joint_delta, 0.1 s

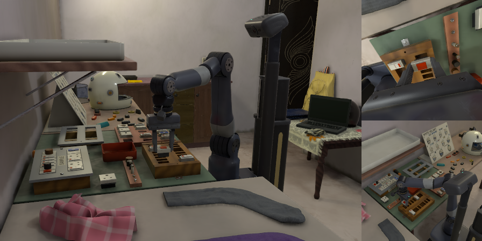R joints -35 16 78 0 86 123, 391 231 78, -1 -1 -100, 100 3 -1, 47. Torso joints 309. Base. Camera 614 1330 462, -24 -94 -25, -97 25 1

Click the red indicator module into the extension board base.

R498503513501483502491 B500500500
